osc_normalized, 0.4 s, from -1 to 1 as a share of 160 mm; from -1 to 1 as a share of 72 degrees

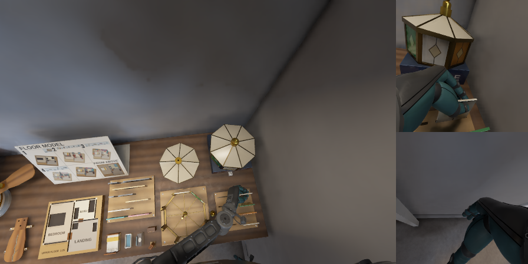R -157 -222 627, 22 31 -93, -50 -78 -38, 96, tips 15 -12 123, 21 106 124, 4 106 125, -13 107 122. L 194 -253 849, -3 -76 -65, -100 -1 6, 2, tips 15 -36 125, 21 -52 125, 4 -53 125, -13 -53 122. Base. Head -7 69. Camera 216 -7 1740, 36 -4 -93, -12 -99 0

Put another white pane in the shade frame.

[0.000, 0.000, 0.000, 0.000, 0.000, 0.000, -1.00, 0.000, 0.000, 0.000, 0.000, 0.000, 0.000, 0.000, 0.000, 0.000, 0.000, 0.000, 0.000, 0.009, 0.003, 0.076, 0.000, 0.000, 0.000, 1.00, 0.031, -0.189, -0.105, -0.011, 0.112, -0.061, 0.006, 0.056, -0.029, 0.005, 0.028, -0.014, 0.000, 0.000, 0.000, 0.000, 0.000]
